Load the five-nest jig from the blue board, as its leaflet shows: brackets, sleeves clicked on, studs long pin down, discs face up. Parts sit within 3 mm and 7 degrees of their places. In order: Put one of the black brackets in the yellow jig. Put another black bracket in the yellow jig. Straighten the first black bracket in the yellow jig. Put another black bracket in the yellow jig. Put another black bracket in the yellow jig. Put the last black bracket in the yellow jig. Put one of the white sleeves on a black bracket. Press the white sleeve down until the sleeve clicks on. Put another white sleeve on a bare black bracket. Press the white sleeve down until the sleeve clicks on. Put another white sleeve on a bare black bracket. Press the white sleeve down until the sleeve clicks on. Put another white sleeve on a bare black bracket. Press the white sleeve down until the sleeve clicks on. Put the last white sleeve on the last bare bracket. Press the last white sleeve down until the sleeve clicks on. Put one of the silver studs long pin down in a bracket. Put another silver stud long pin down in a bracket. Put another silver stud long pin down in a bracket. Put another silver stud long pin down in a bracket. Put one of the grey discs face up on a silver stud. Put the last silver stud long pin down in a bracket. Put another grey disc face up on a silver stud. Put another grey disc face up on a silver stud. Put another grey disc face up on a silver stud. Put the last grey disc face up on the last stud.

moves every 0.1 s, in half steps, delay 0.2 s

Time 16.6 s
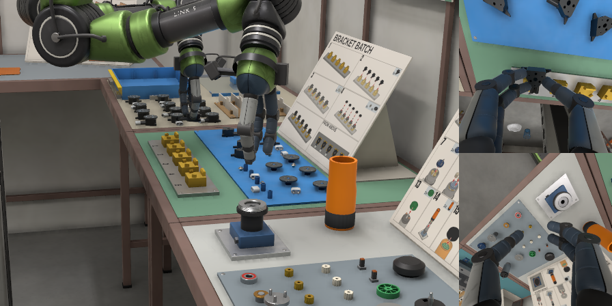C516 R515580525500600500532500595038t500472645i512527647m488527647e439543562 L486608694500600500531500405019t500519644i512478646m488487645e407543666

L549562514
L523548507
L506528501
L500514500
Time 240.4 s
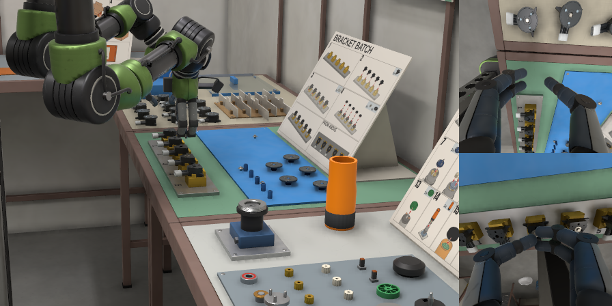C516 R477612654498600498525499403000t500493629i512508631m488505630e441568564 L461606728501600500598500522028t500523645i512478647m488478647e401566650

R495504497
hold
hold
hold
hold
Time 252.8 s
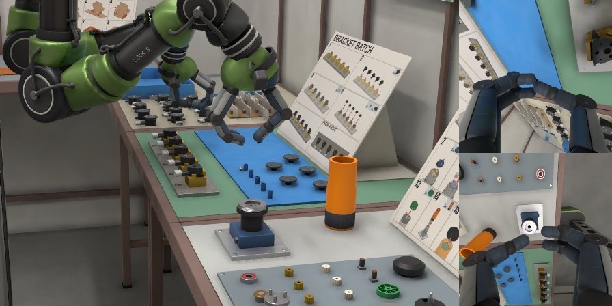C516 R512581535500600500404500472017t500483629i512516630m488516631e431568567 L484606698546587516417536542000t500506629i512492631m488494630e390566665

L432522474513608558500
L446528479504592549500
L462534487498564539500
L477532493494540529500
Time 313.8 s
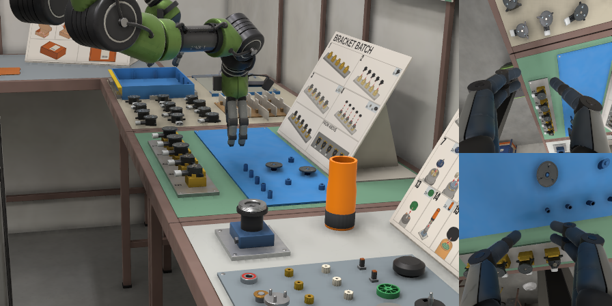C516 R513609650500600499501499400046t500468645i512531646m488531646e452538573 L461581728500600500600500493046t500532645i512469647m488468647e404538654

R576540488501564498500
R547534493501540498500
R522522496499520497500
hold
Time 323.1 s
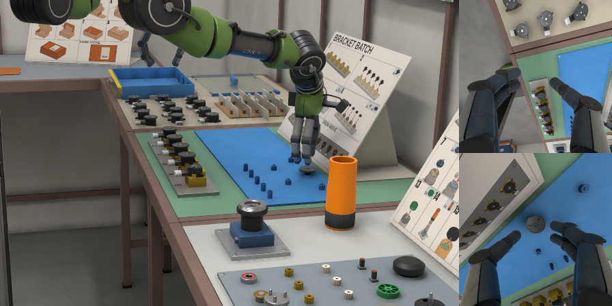C516 R547616641499600500463500407046t500468645i512531647m488531646e471532581 L461581728500600500600500493046t500532645i512469647m488468647e404538653

hold
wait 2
R499504497499500497500
R502512496
R502524496
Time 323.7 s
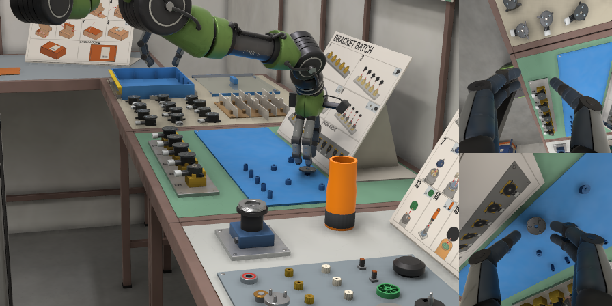C516 R547616641500600500463500407046t500468645i512531647m488531646e471532581 L461581728500600500600500493046t500532645i512469647m488468647e404538654

R501530498
R499530497
R498526499
hold
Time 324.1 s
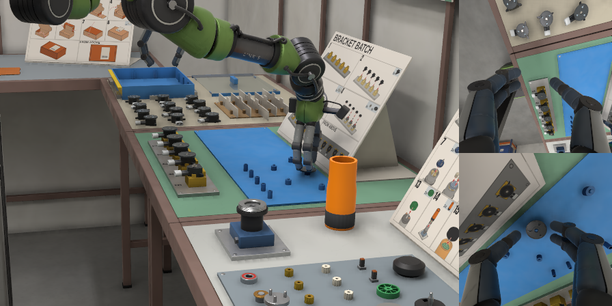C516 R547621640501600500463500407046t500468645i512531647m488531646e473531582 L461581728500600500600500493046t500532645i512469647m488468647e404538654

R498506499
hold
hold
hold
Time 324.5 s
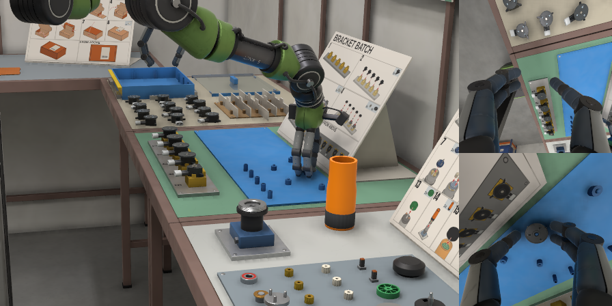C516 R547623640501600500463500407046t500468645i512531647m488531646e473531583 L461581728500600500600500493046t500532645i512469647m488468647e404538654

hold
Rt500505500i500495500m500495500
hold
Rt500505500i500495500m500495500
Rt500505500i500495500m500495500
Rt500505500i500495500m500495500
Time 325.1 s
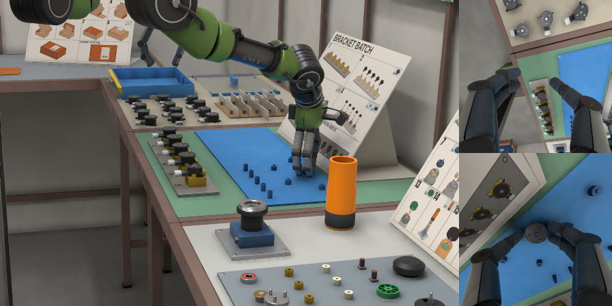C516 R547623640501600500463500407037t500472645i512527647m488527646e473531583 L461581728500600500600500493046t500532645i512469647m488468647e404538654

Rt500503500i500498500m500498500
Rt500505498i500496499m500496499
Rt500508497i500494498m500494498
R498492499
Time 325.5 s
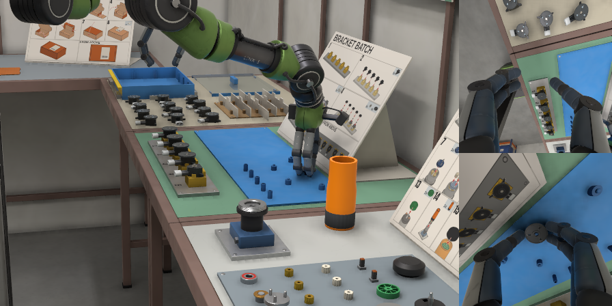C516 R547623640501600500463500407032t500475645i512524647m488525647e473531583 L461581728500600500600500493046t500532645i512469647m488468647e404538654

R496480498t500508498i500493498m500493498
R486458493
R466434487500498500500
R436422476
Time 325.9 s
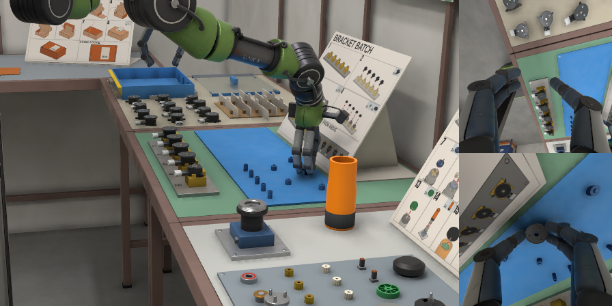C516 R547620640501600500463500407030t500476645i512523646m488524646e472532582 L461581728500600500600500493046t500532645i512469647m488468647e404538654

R406424465500496500500
R378440453500494500500
R359460446
R348474442499494502500
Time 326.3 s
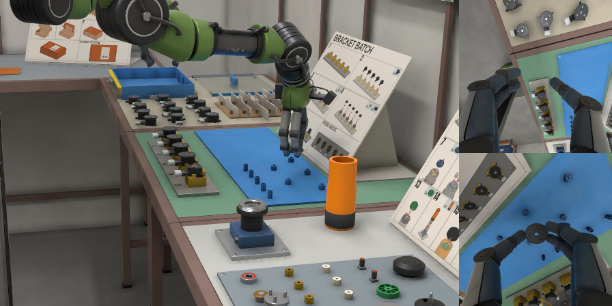C516 R535609636501600500465500406030t500476645i512523646m488524646e457537573 L461581728500600500600500493046t500532645i512469647m488468647e404538653

R343482442499494502500
R343484442499492502500
R345484443
R358486447499494502500
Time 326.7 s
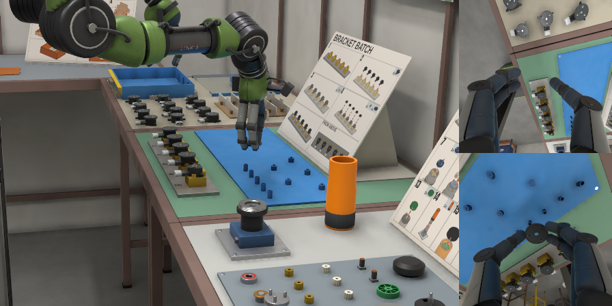C516 R511605627501600500468500405030t500476645i512523646m488524646e436539559 L461581728500600500600500493046t500532645i512469647m488468647e404538654

R380490454500494500500
R410496465
R442506477
R468512488
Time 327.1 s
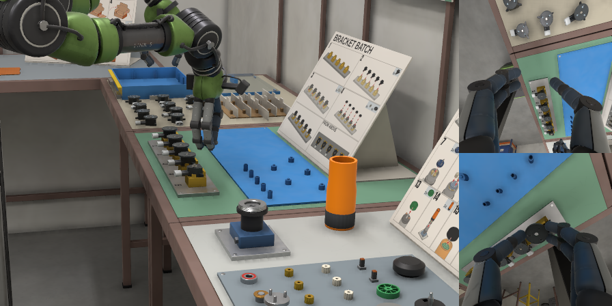C516 R491603620501600500471500404030t500476645i512523646m488524646e422536545 L461581728500600500600500493046t500532645i512469647m488468647e404538654

hold
R495506497501500503500
hold
hold
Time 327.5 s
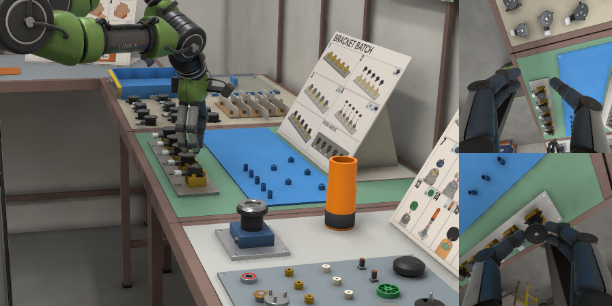C516 R487605618501600500472500404030t500476645i512523646m488524646e420535543 L461581728500600500600500493046t500532645i512469647m488468647e404538654

hold
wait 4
R500506500498500499500
R500514500
R500526500
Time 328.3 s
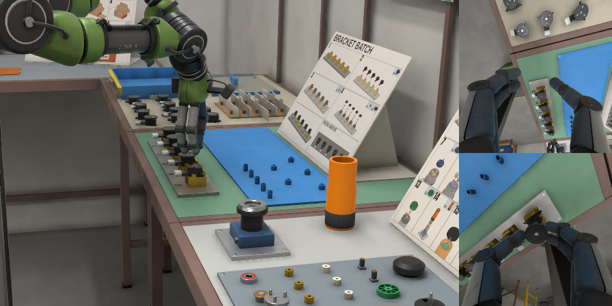C516 R487605618500600500471500404030t500476645i512523646m488524646e420535543 L461581728500600500600500493046t500532645i512469647m488468647e404538654

R500534500498500499500
R500534500498500499500
R500530500
R500522500498500499500
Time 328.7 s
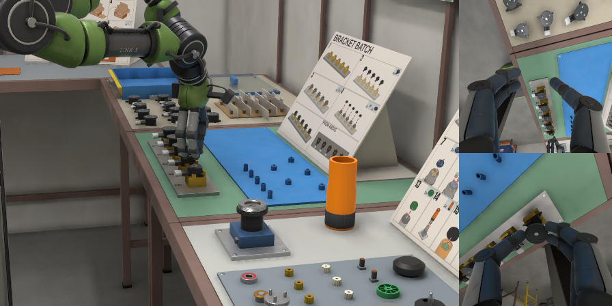C516 R487609618501600499471499404030t500476645i512523646m488524646e421536544 L461581728500600500600500493046t500532645i512469647m488468647e404538654

R498518499
R498512499
R498510499
R498508499
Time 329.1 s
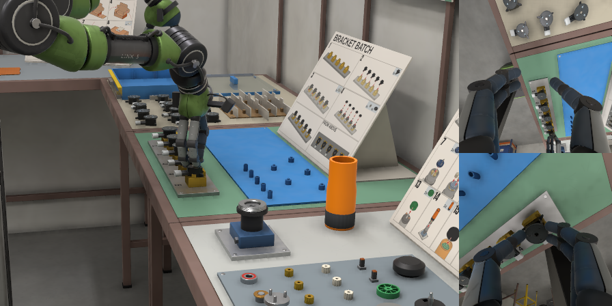C516 R487613618501600498471498404030t500476645i512523646m488524646e422536544 L461581728500600500600500493046t500532645i512469647m488468647e404538654

R498508499
hold
hold
hold
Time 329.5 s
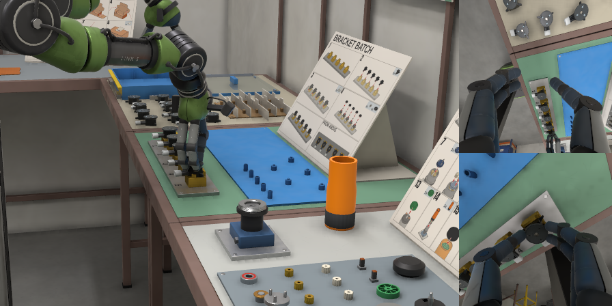C516 R487614618501600498471498404030t500476645i512523646m488524646e422536544 L461581728500600500600500493046t500532645i512469647m488468647e404538654

Rt500505499i500495499m500494499
R498498499t500502500i500498500m500498500
R500496500t500499500i500501500m500501500
R498492499t500498500i500502500m500502500
R497476501t500497500i500503500m500504500
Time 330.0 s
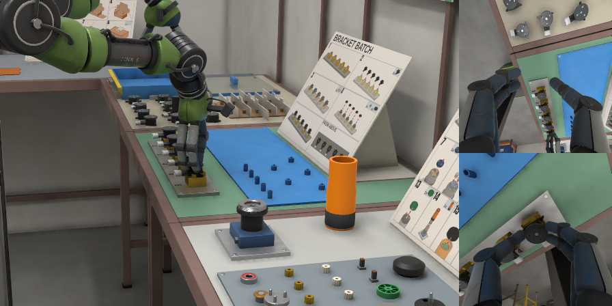C516 R487614618501600498471498404032t500475645i512524647m488525647e422536544 L461581728500600500600500493046t500532645i512469647m488468647e404538654

R493456501t500496500i500504500m500504500
R485430503t500488500i500512500m500512500
R472410506t500484500i500516500m500515500
R463394510
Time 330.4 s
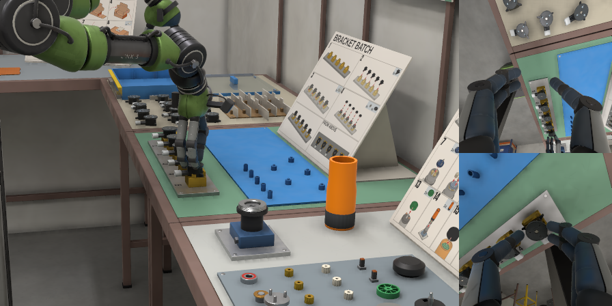C516 R487610618501600498471498404040t500471645i512528647m488529647e421536543 L461581728500600500600500493046t500532645i512469647m488468647e404538654

R461388511
R464404509
R474428507
R483458502i500501500
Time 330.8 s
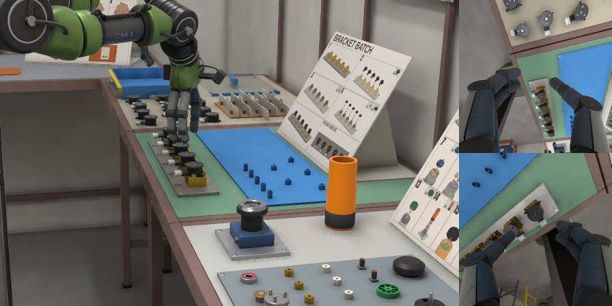C516 R481594620501600498472498404068t500457645i512542647m488542647e420534538 L461581728500600500600500493046t500532645i512469647m488468647e404538654

hold
hold
hold
hold
